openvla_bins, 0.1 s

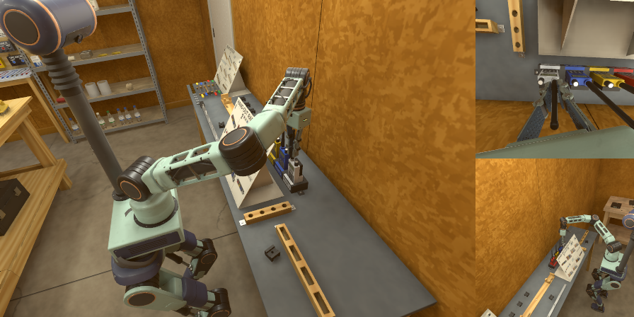R 212 -31 949, 9 79 61, -56 -47 69, 13. Base. Camera 1590, -9 -79 -61

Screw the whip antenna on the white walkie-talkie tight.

128 128 128 132 162 154 0 128 128 128
